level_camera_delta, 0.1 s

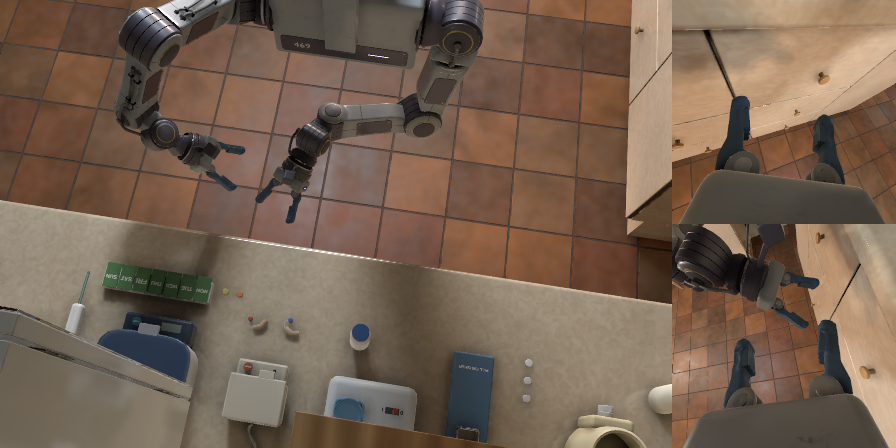R -237 1331 586, 75 64 -13, -17 0 -99, 72. L -156 1427 528, -49 50 -71, -81 5 59, 72. Base. Camera 1602, -1 95 32, 100 1 0

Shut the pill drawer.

done
